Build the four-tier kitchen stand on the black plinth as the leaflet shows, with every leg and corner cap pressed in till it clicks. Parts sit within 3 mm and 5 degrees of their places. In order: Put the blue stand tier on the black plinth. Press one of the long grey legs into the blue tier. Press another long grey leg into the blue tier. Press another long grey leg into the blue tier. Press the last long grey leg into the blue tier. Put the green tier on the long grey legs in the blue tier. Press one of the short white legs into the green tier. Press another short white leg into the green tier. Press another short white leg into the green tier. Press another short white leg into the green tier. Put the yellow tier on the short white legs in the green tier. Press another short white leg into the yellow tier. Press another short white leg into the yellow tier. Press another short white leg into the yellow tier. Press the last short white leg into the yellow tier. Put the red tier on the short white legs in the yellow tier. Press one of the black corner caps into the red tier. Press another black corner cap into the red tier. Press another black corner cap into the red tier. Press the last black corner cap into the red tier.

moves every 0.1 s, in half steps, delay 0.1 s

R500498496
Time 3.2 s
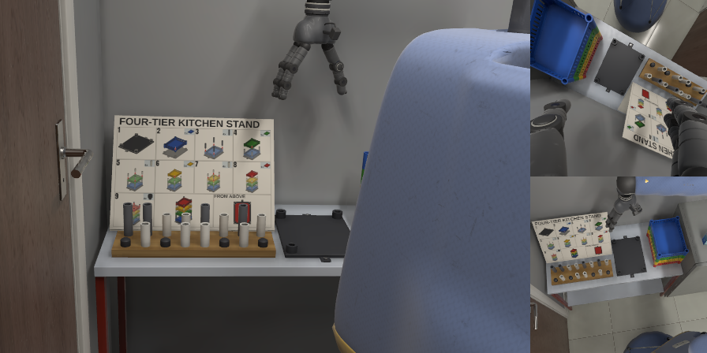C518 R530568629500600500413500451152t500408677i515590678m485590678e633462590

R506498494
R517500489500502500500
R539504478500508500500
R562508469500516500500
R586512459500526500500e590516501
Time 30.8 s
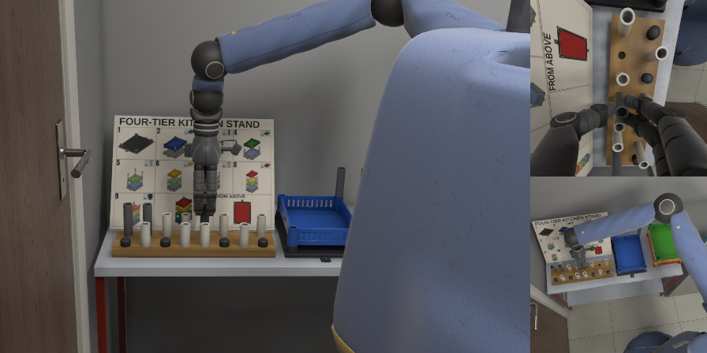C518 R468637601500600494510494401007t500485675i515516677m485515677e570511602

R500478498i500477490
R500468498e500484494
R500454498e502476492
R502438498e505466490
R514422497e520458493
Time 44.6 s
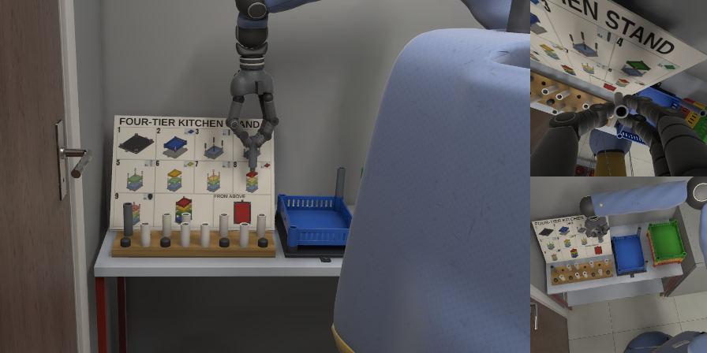C518 R497601629505600502587495549006t500484675i515516678m485510676e592478595

R586498541500438498500t500527486i500476489m500485494e582518532
R586506541500440498500e578516526
R566534530500446498500
R539560516500454498500
R514568505502464500500
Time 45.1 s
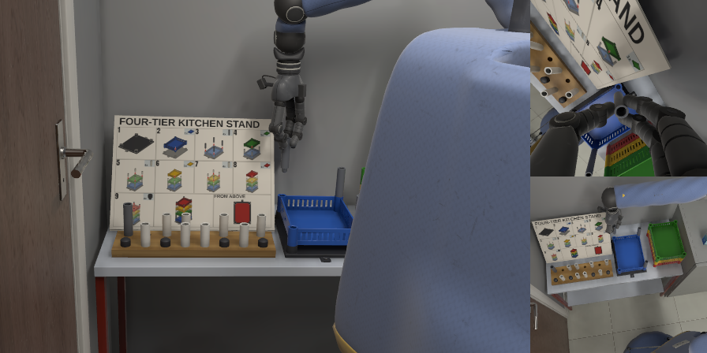C518 R518606639503600504549495587006t500484675i515516678m485510677e613480601

R504558500502474500500
R500538496500486500500
R500522496500494500500
R500508498
hold
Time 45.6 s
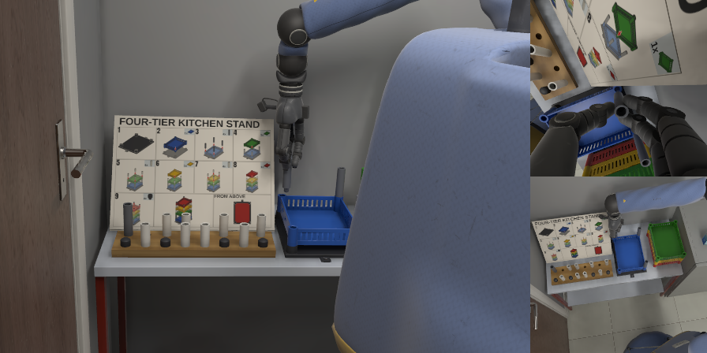C518 R519618639503600505533494594006t500484675i515516678m485510677e613486605

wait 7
R500496496
hold
hold
hold
R496498498
R492500498
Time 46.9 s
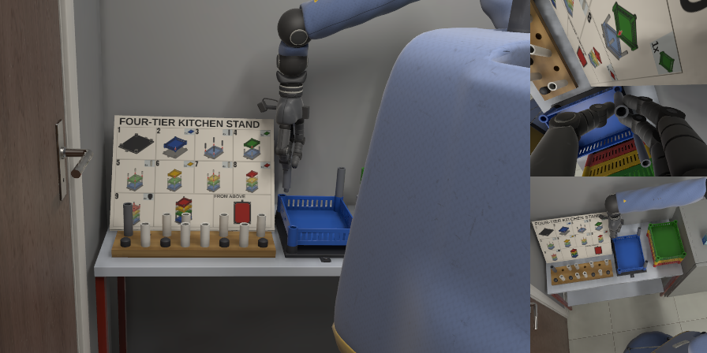C518 R519618639502600505533494594006t500484675i515516678m485510677e613486605

R490500497
R490502497
R490502497
R494506498
R498508498
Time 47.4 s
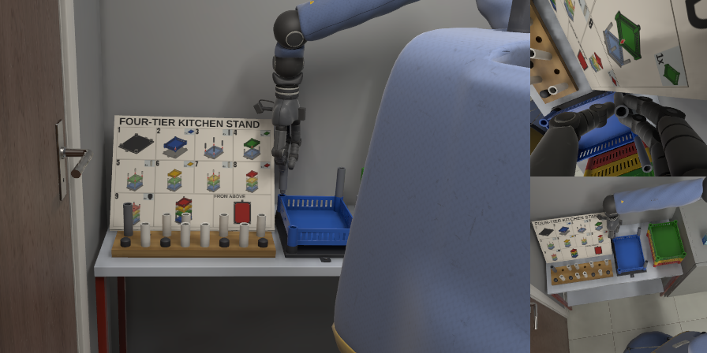C518 R516619639502600505533494594006t500484675i515516678m485510677e611487605

R500508498
R500508496
R500508496
R500508496
R500508496i500475488m500486494
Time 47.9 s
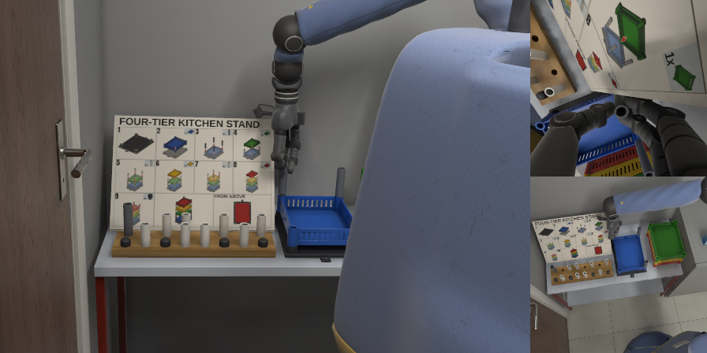C518 R516622639502600505533494594006t500484675i515516678m485510677e610488606

R500508496
R498508498
R498508498
R500512498
R500514498
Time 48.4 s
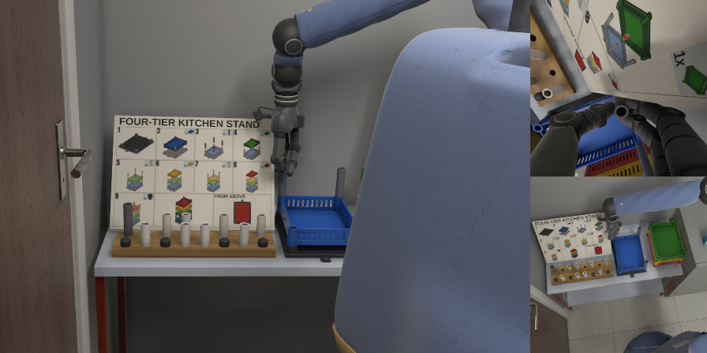C518 R516624639502600505533494594006t500485675i515516678m485510676e609490606

hold
R500512498
hold
Rt500526487i500477490m500482491
R500508498t500513494i500488496m500490496
R500500498t500500499i500499500m500500501
R500496498t500499500i500501500m500502500
Rt500498500i500503500m500503500
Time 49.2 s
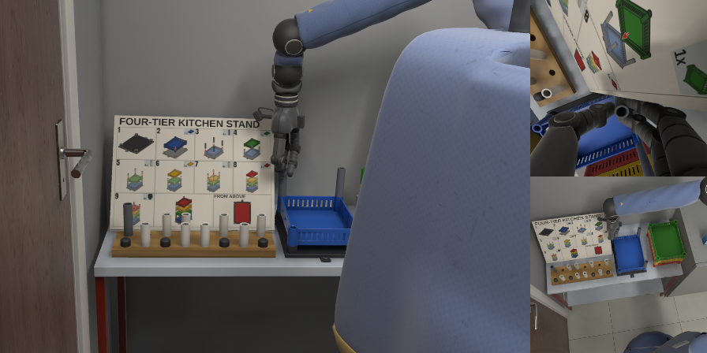C518 R516624640502600505533494594007t500483675i515517678m485510677e609490606

Rt500497500i500504500m500504500
Rt500497500i500503500m500504500
Ri500503500m500504501
R498492496t500501500m500504501
R498484496t500501500i500501500m500503500
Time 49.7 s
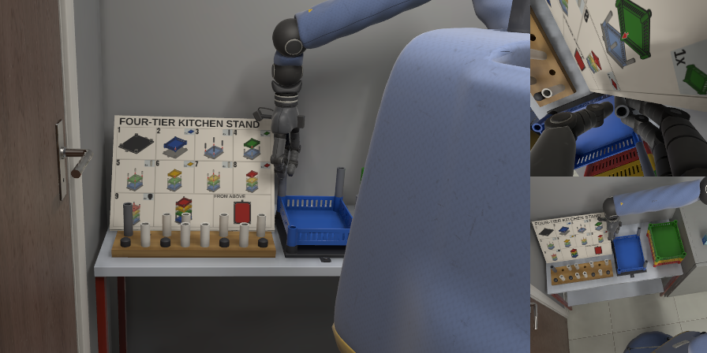C518 R516624639502600505533494594016t500480675i515521678m485515677e610490606

R500472498i500499500
R500460498
R500448496500506500500m500499500e503476488
R500434498500514500500t500498501i500501500m500503501
R488420493500528500500t500497501i500501500m500504501
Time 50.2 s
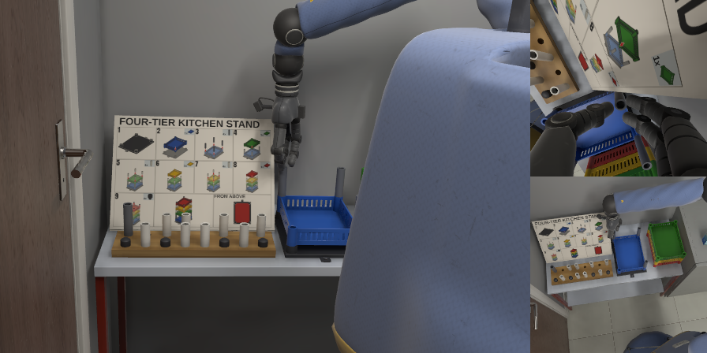C518 R516616639502600505535494594016t500480675i515521678m485517677e611485604

R467414484500546500500t500497501m500504501
R442434471500558500500t500497501m500503501
R422476462500562498500
R414512459500562498500
R416522461500562498500
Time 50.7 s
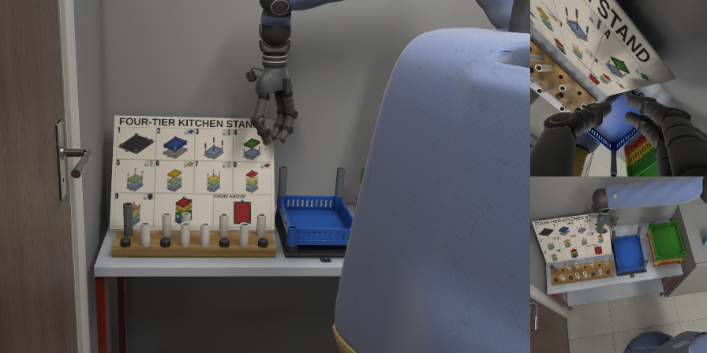C518 R506600634504600504571495571023t500477676i515522678m485522678e603481600

R424520460500562500500
R428518460500562500500e430540496
R428516462502562500500e427526486
R428516464502564500500e425520480
R430516464500564500500e431528484
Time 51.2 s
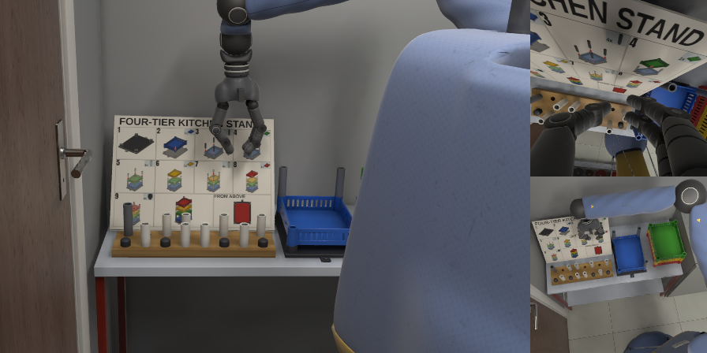C518 R485606625506600501598494520023t500476677i515522678m485522678e583490599

R432520466500562502500e435530484
R432518466500562502500e435526480
R430516466502562500500e433534480
R428516464502562500500e433534478
R428518462500562502500e434528474
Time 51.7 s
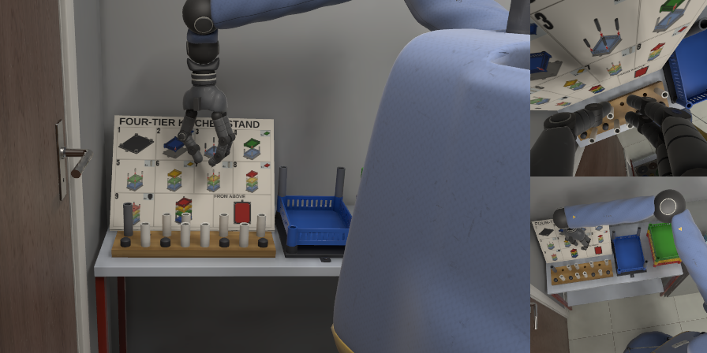C518 R466611616506600497592494461023t500476677i515522678m485522678e565496594

R426516462500562502500
R426520462502562500500e432544472
R420522460502562500500e428542464
R414520457502562502500e426546460
R413522455500558502500e426556460
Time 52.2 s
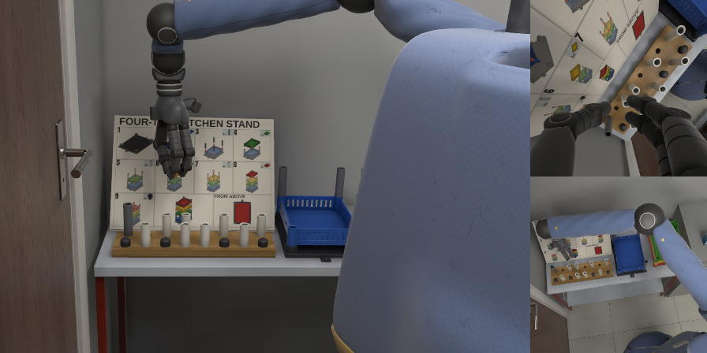C518 R445616606504600495555494417023t500476677i515522678m485522678e547504585

R418524458500552502500e423558454
R430528464502542500500e431546450
R446530469502530500500e445534455
R465526480502520502500
R483522491500510502500
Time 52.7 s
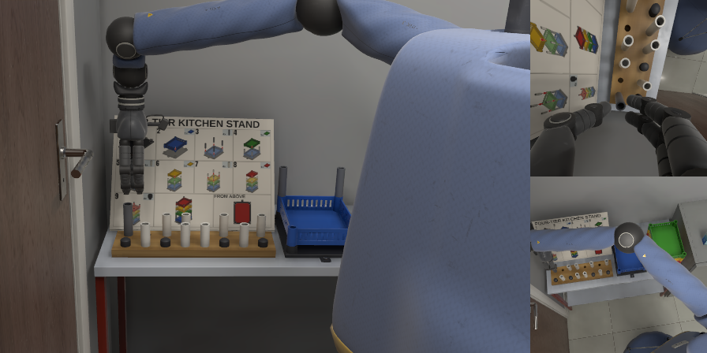C518 R425624597502600494514494401023t500476677i515522678m485522678e529515573

R498514496
hold
R502498500
hold
hold
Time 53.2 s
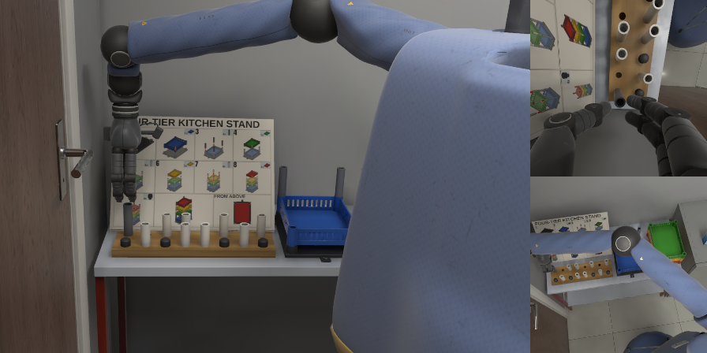C518 R422628596501600494510494401023t500476677i515522678m485522678e527519573

hold
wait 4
R504498498
hold
hold
hold
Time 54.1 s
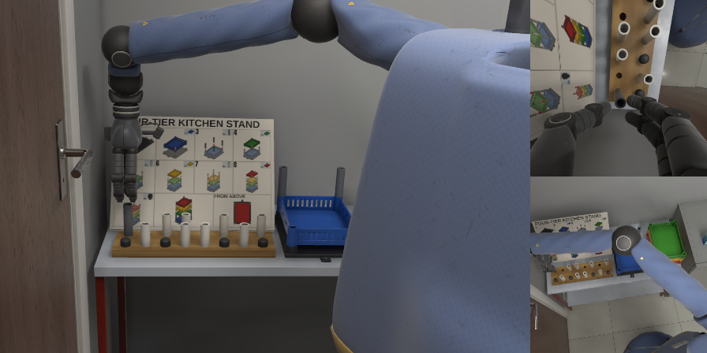C518 R423628596501600494510494401023t500476677i515522678m485522678e528518573

R502506498
R504516498
R504526498
R502530498t500504500i500496500m500495500
R500528498t500505500
R500520498t500505500i500496500m500494500
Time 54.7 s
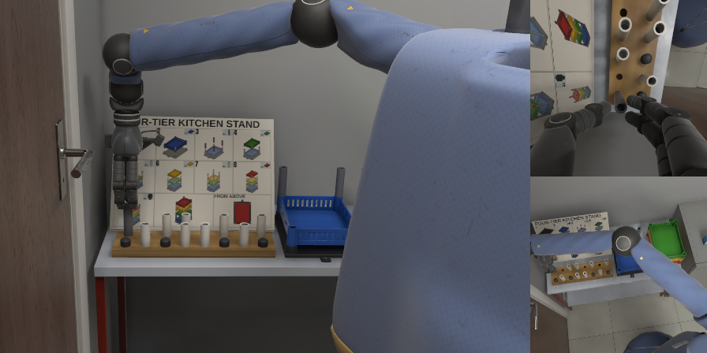C518 R423633596501600494510494401022t500477677i515522678m485521678e528522574

R502510498t500505500i500495500m500494500
R502504498t500505500m500494500
Rt500501500i500499500m500499500
Rt500511495i500492497m500491496
Rt500522489i500484493m500483492
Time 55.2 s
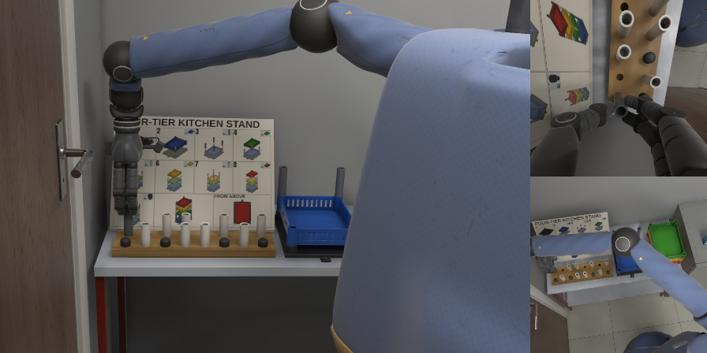C518 R423636596501600494510494401012t500482677i515517678m485516679e528524574

Rt500529484i500477489m500476488
Ri500478490m500477489
R502492498t500527486i500477490
R502484498m500480491
R502472498
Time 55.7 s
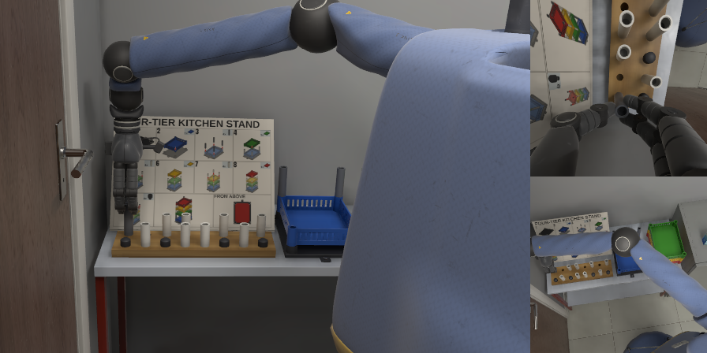C518 R423636596501600494510494401006t500485675i515516677m485512677e528524574

R502462498
R512450497
R528440494
R558432495
R588434493
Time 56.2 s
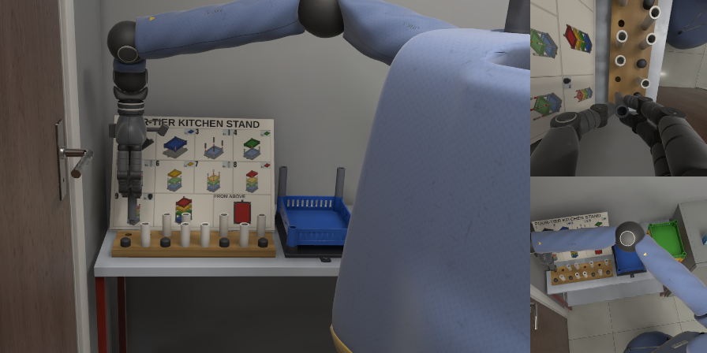C518 R427624595500600495510495401006t500485675i515516677m485512677e532516576

R610444492e604434562
R620458489e607428552
R623472487e609444550
R625486487e609468552
R625496487e609484552
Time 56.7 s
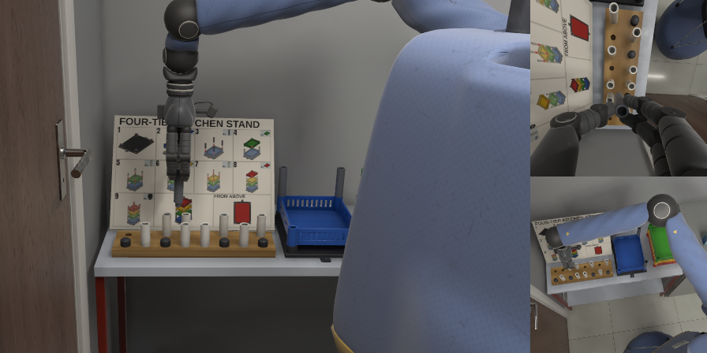C518 R457613593500600495510495401006t500485675i515516677m485512677e561498592

R623498487e607490548
R625498487e606492542
R625498487e608494536
R625500487e608496530
R621500487i500476489
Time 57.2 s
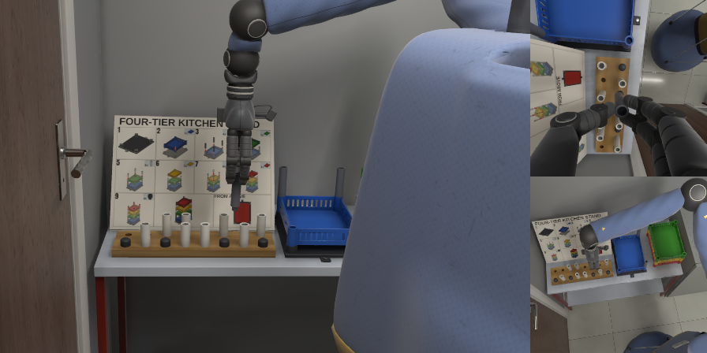C518 R491612590499600495510495401006t500485675i515516677m485512677e592493604

R610500490
R594504491
R572512492
R552520493e541510510
R530520494
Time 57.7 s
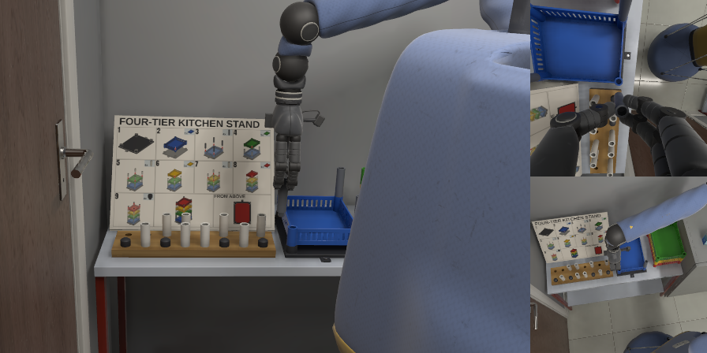C518 R516614587500600494510495401006t500485675i515516677m485512677e617493609

R512516497
hold
hold
R500498496
hold
hold
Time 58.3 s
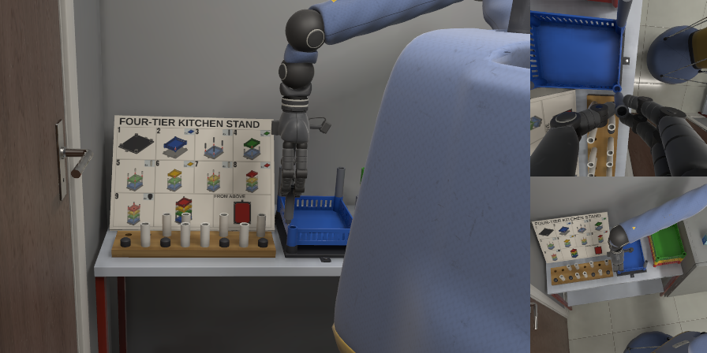C518 R519618587500600494510494401006t500485675i515516677m485512677e619495609

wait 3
Rm500481492
R498498496
hold
hold
R498496498
hold
R500498498
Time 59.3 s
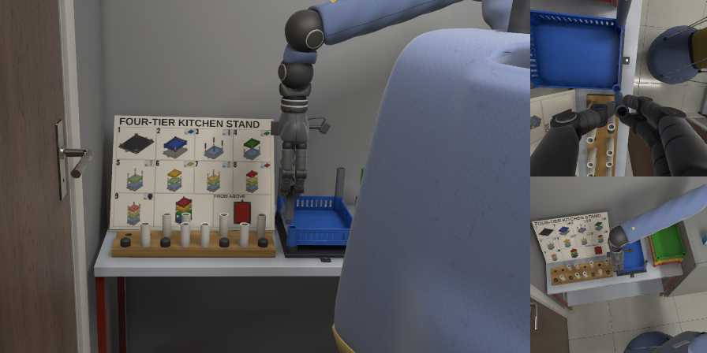C518 R518618587500600494510494401006t500485675i515516677m485512677e619495609

R504500500
R508500500
R510500499
R508500502
R508502502
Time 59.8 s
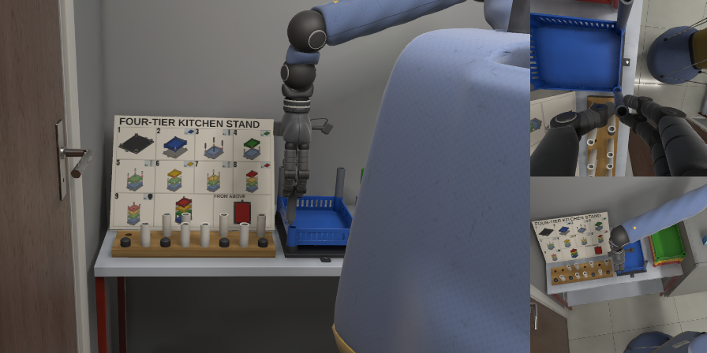C518 R520618588500600494510494401006t500485675i515516677m485512677e620495610

R508502500
R506504500t500526487i500475488
R502506498
R500508498
R498508498
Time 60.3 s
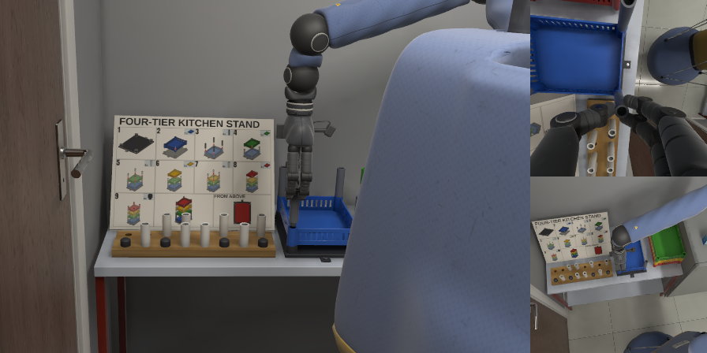C518 R522620588500600494510494401006t500485675i515516677m485512677e622496610

R498508498
R498508498
R498508498
R498508498
R500508498
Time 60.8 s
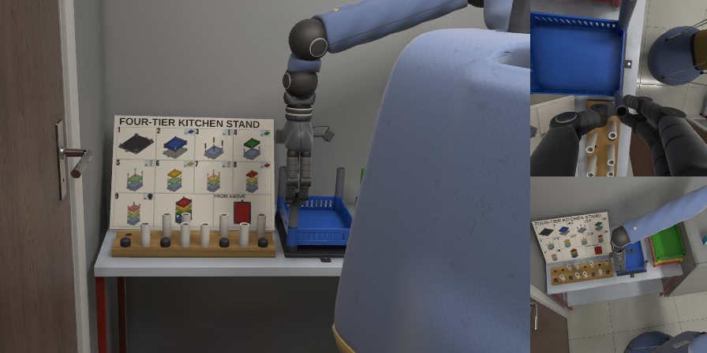C518 R521623588501600494510494401006t500485675i515516677m485512677e621498611

R500508496
R500512496
R500516496
hold
Rt500527486i500478491m500480490
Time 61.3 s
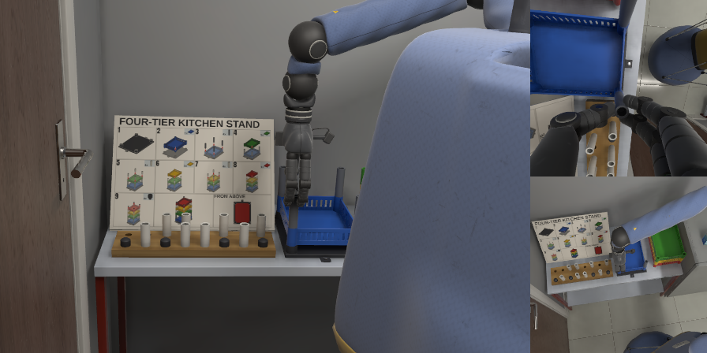C518 R521624588500600494510494401006t500486675i515516677m485511677e620499612

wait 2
R502504496t500514494i500488496m500490496e500500500
R502498496t500499500i500499500m500500501
R500498496t500498500i500501500m500501500
Rt500497500i500502500m500502500
R500498498t500497500i500503500m500504500
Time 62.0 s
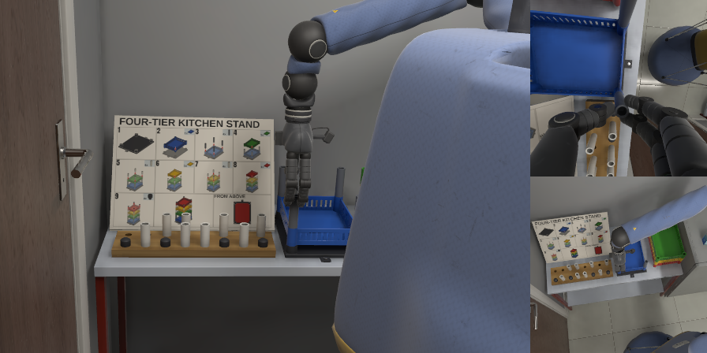C518 R521624588501600494510494401010t500483675i515519678m485513677e620498611

Rt500495500i500504500m500509500
Rt500495501i500505500m500510501
R500496496i500505500m500510500
R500490496t500498501i500501500m500504500
R498480496i500498500m500500501
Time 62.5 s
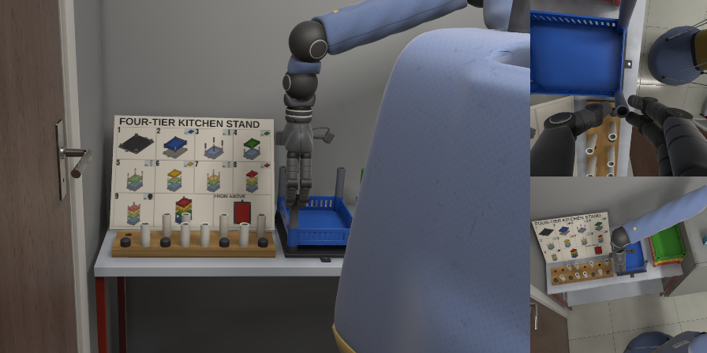C518 R521623588500600494510494401024t500477676i515525678m485524678e621498611

R498466498m500498500
R504458500500502500500t500494500i500504500m500504500
R527458509502510500500t500485500i500513500m500513500
R553466519502522500500t500478500i500521500m500521500e566488496
R580474534500540500500t500475500i500526500m500525500e596500499
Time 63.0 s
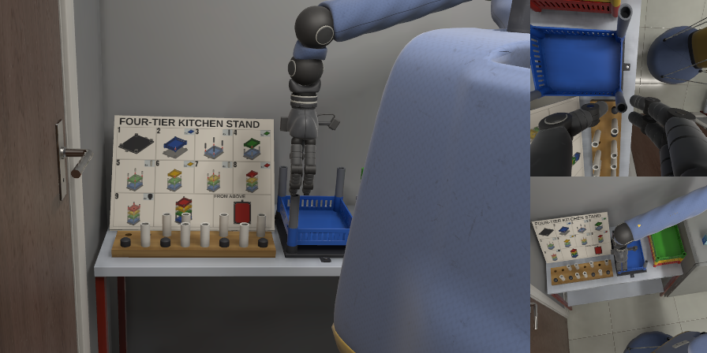C518 R525615590500600495505495400041t500467677i515531678m485531678e625494610

R598482539500554500500t500474500i500527500m500527500e614512498
R600490541502562498500t500473500i500528500m500528500e612516496
R592492537502564498500t500474500i500526500m500527500
R584494533502564498500t500473500i500527500m500525500
R584494533504564496500t500474497i500526497m500525497
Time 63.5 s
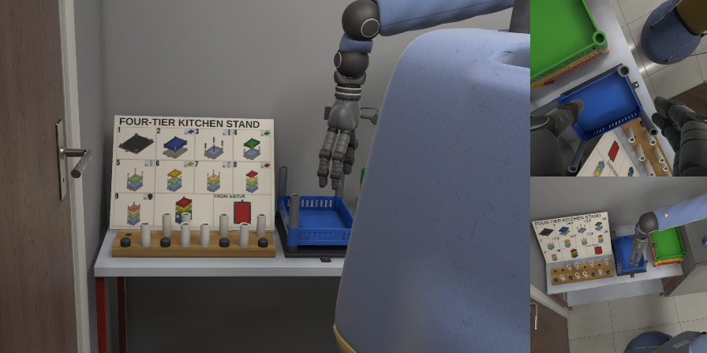C518 R550611600497600496454495412124t500426677i515572679m485573679e654496608

R582494534502564496500t500484498m500517497e577498478
R584492533502564496500t500492498m500510498e574482470
R586492533502564496500t500497499m500504499e579496472
R588494535502562496500e581518476
R590498535502556496500e581526476
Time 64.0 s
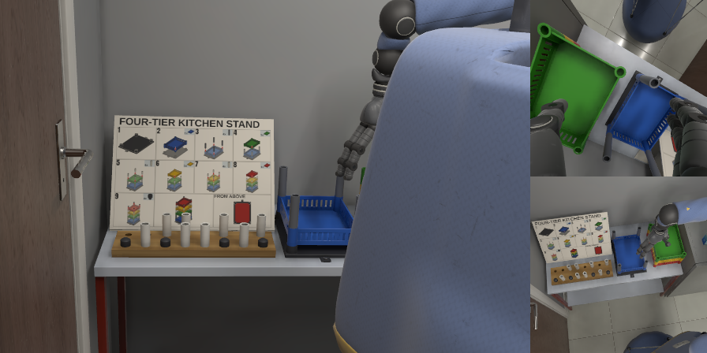C518 R573610610498600499411498454152t500404675i515594676m485595676e677497602

R586502533502550496500
R572506528502538496500
R555512521500526496500
R533514512500514498500
R516514505
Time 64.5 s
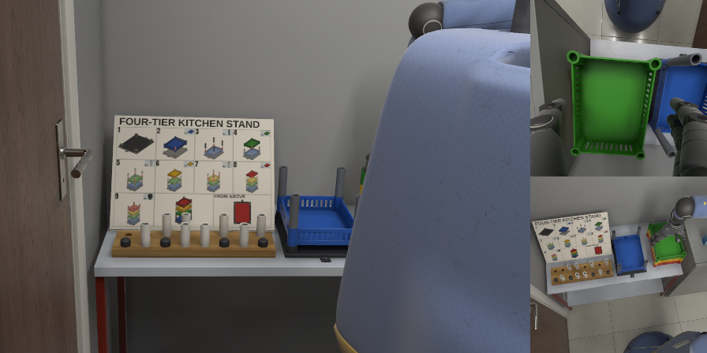C518 R593613618499600499401499490152t500404674i515594676m485595676e695504596

R506506500502500498500
hold
hold
hold
hold
hold
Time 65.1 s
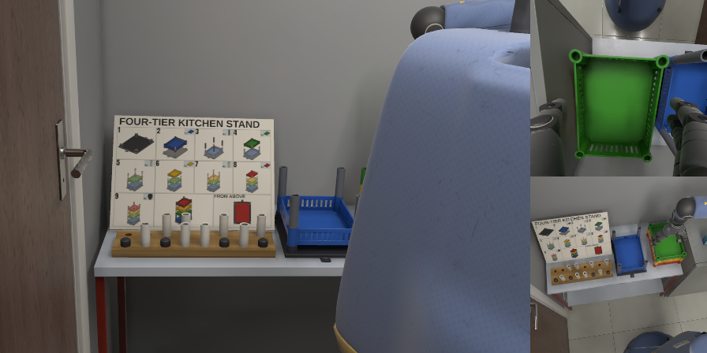C518 R594614619500600500400500490152t500404674i515594676m485595676e697506596

hold
R498508506
R499520516e496510506
R499532522e494514508
R499538524e495518510
R499538518e497520510
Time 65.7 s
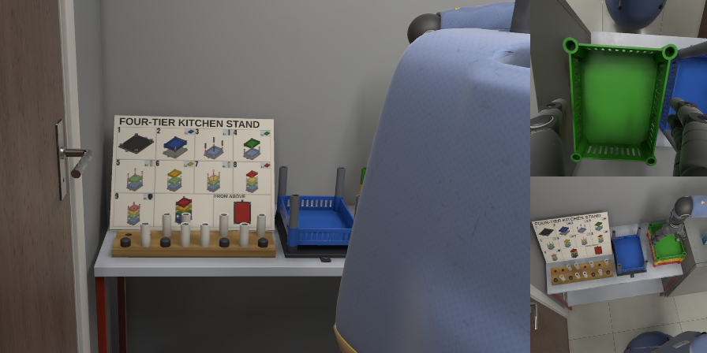C518 R594620623500600500400500490152t500404674i515594676m485595676e696507597

R499528510t500508502i500499501m500495502
R498516502t500510502i500491502m500487502
R500508498t500505502i500490502m500491501
Rt500510505i500498501m500497502
Rt500525509i500491504m500490505
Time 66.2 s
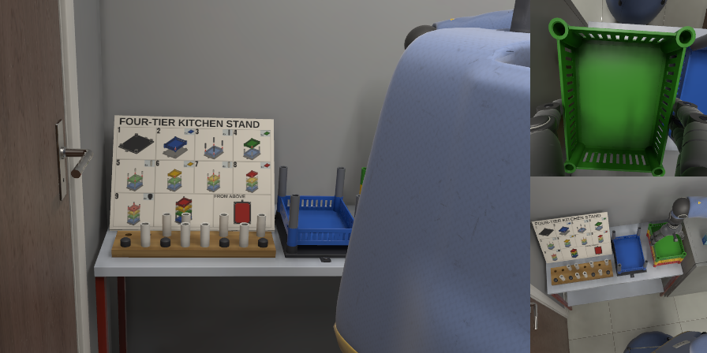C518 R594626625500600500400500490152t500404673i515590676m485590676e694510599

R500500498t500539510i500481507m500479508
Rt500541509i500475508m500472508
Rt500539509i500474508m500471509
R496496498
R498488498
R498476496
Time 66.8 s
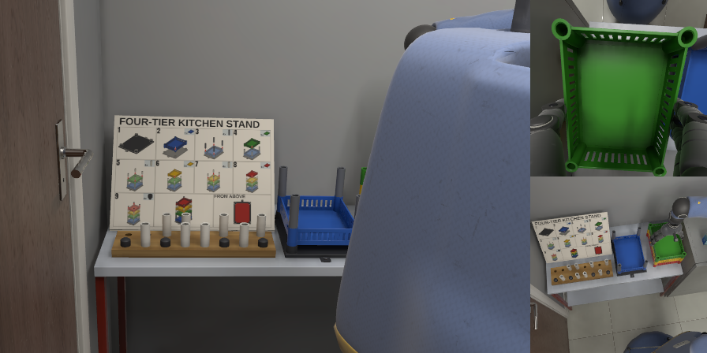C518 R595625625501600500400501490152t500408676i515593676m485593676e694510599

R498460496
R490442495e503476490
R476430493
R445426489
R415432483
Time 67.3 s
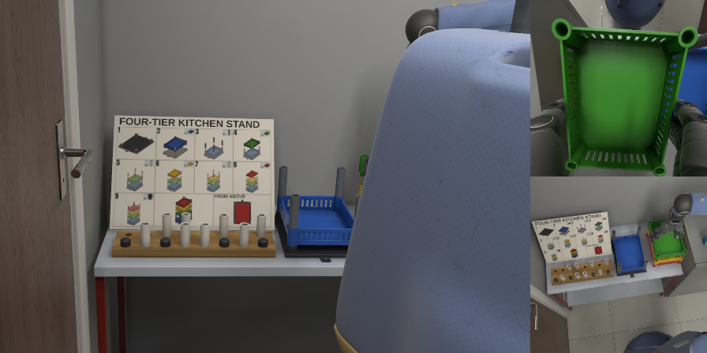C518 R592614625500600500400500490152t500408676i515593676m485593676e693504597

R393450480e409454523
R385470478e397462526
R381484476e393474526
R383492476t500537508i500473508m500470509e395484524
R391498478e401492521
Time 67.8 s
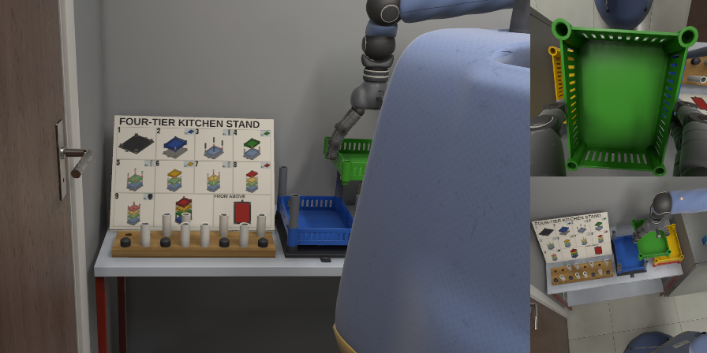C518 R565604620501600500400501490152t500408676i515593676m485593676e668493603

R401502479e411498519
R419508482e429502514
R441514487
R465516490
R484514495
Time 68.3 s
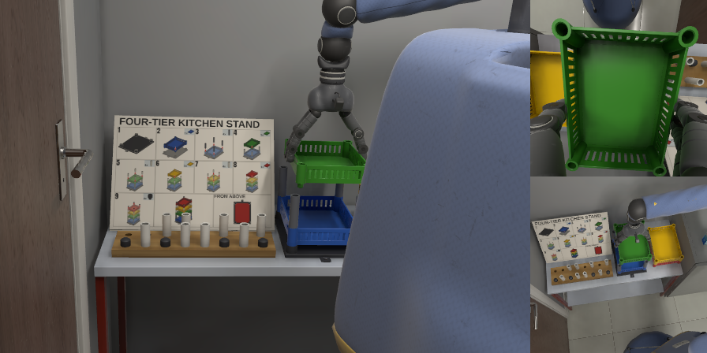C518 R540606616501600500400501490152t500409676i515593676m485593676e644491607

R496506498
Rt500536508m500469509
hold
R498496496
hold
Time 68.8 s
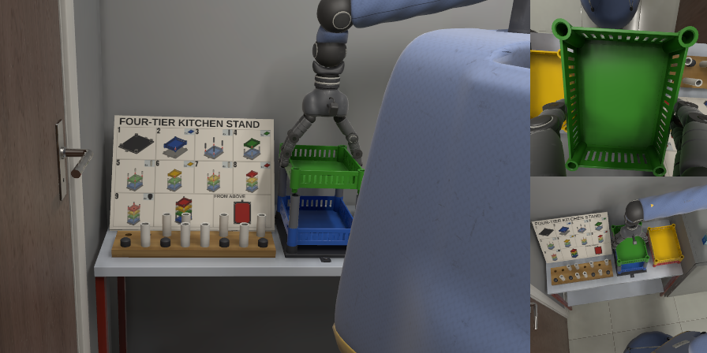C518 R538608616500600500400500490152t500409676i515593676m485593676e642493608

hold
R500496498
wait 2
R502498498
R504500498
R506502498
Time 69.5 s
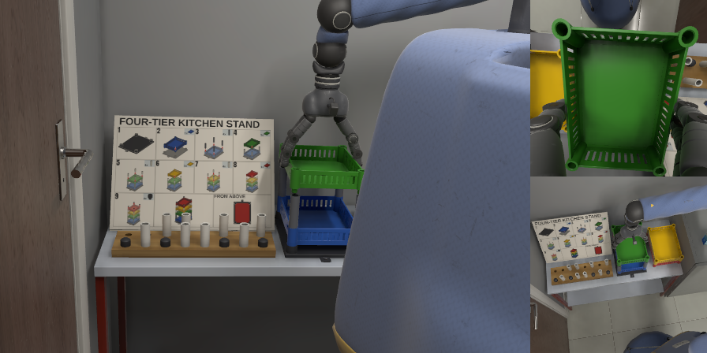C518 R538609616500600500400500490152t500409676i515593676m485593676e642493608

R504504498t500535508i500472508m500468509
R502504498
R500506496
R498506496
R500508498
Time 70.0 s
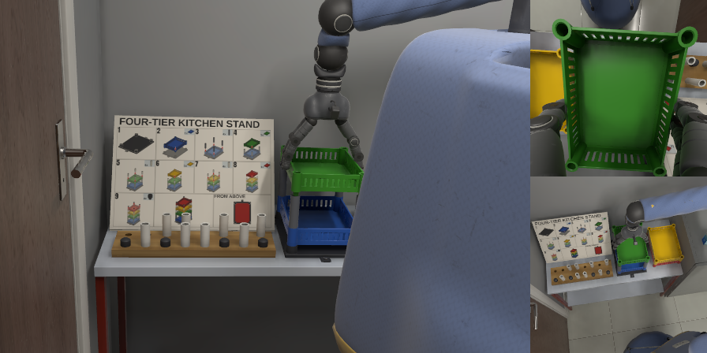C518 R539610616500600500400500490152t500409676i515593676m485593676e643494609

R500506498
R500506496
R500506496
R500506498
R500506498
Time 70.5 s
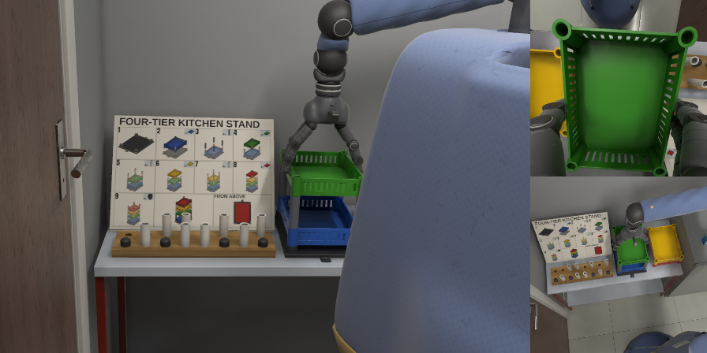C518 R539613616501600500400501490152t500408676i515593676m485593676e643495610

hold
hold
R500500498t500517505i500486505m500484505
R500496498t500499500i500500501m500500501
Rt500499500i500501500m500502499
R502494498t500498500i500502499m500503498
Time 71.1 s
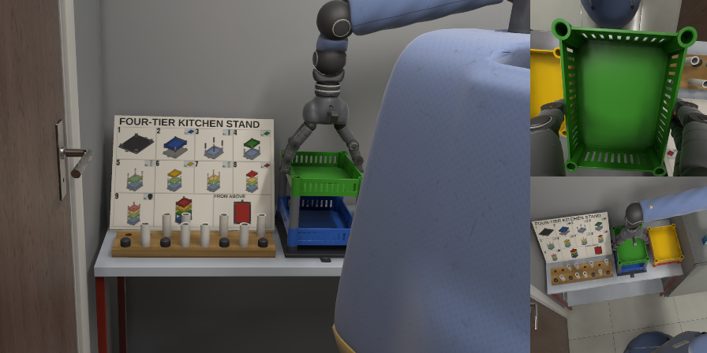C518 R539613616501600500400501490152t500406675i515595676m485595676e642496610

Rt500498499i500502499m500502498
Rt500494497i500505497m500506496
Rt500495497i500504498m500506496
Rt500497498i500502499m500503498
R498488496i500499501m500498502
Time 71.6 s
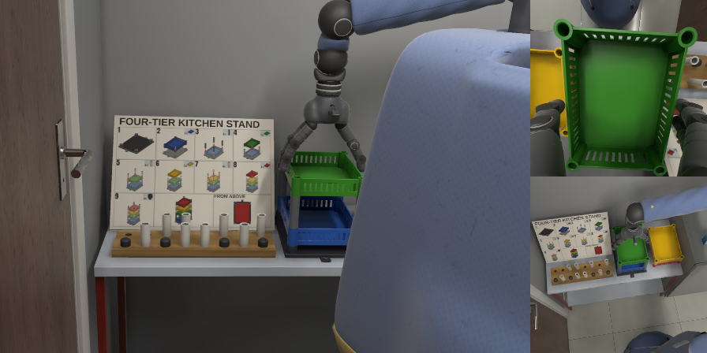C518 R539613616500600500400500490152t500400672i515600673m485601671e643496610

R498476496t500501500i500498501m500496503e502486494
R498462498
R498452496t500503502i500494503m500496502
R488452493498494500500t500509504i500487504m500488504
R473458489496484500500t500509504m500488504e475460483
